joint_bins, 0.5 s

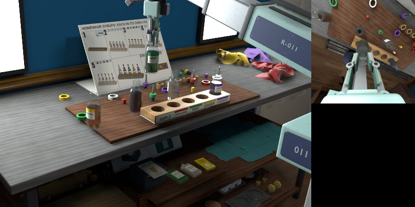R joints 87 104 124 131 0 -103 -27, 81 -695 285, 0 0 -100, -87 -49 0, 24. Torso joints 655. Base. Camera 900 277 588, -60 -69 -39, -77 64 5

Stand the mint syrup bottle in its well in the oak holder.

159 109 111 111 127 146 50 1 128 128 128 128
